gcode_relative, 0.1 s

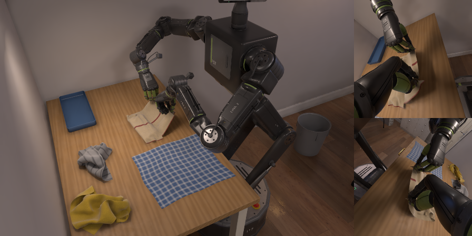R 320 -239 864, -12 -2 -99, 2 100 -2, 0, tips 13 36 124, 20 46 124, 4 47 126, -13 47 121, -27 49 109. L 300 -107 865, -13 -1 -99, -40 91 4, 0, tips 16 -36 123, 21 -49 125, 4 -45 125, -12 -47 122, -28 -49 110. Base. Camera 716 948 1672, -31 -73 -60, -91 42 -4

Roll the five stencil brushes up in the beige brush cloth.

T1 G91 G1 X5.3 Y0.9 Z4.6 A-0.1 B0.8 C0.1 S0.0
T1 M100 (thumb) -0.1 -1.1 0.2
T2 G91 G1 X6.5 Y1.2 Z5.2 A-0.1 B0.8 C0.1 S0.0
